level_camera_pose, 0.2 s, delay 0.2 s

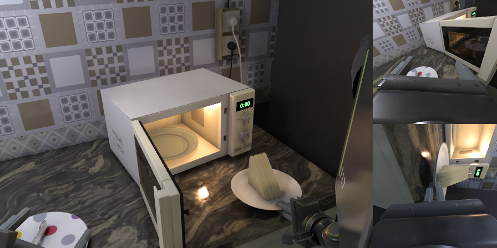R 237 573 623, -31 34 89, -11 -94 32, 5. L -256 409 410, 10 17 98, 93 32 -15, 110. Camera 617, -2 45 89, 100 3 0
R559643406469534589489406532005 L436602352510517598593532485110

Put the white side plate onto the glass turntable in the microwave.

R559642406468532589490405530000
